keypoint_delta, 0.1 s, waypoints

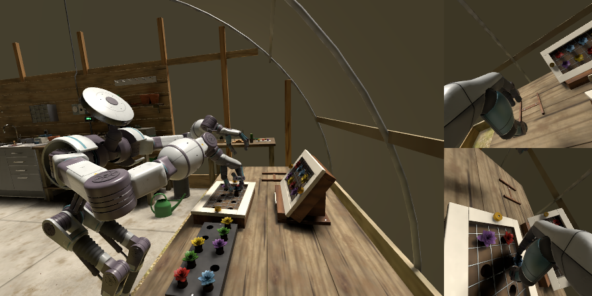R 44 361 934, 17 94 -29, 87 0 50, 21, tips 22 29 153, 23 85 155, 9 54 86. L 96 248 1266, 34 94 -2, -94 34 4, 50, tips 21 -23 154, 33 -93 154, 9 -93 154. Base. Camera 445, -1 18 98, 100 6 0

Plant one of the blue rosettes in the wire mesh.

R500512500513500508488500493t500503499i500497499m500500500 L500500500495501500504498499t500500500i500500500m500499500 B500500500
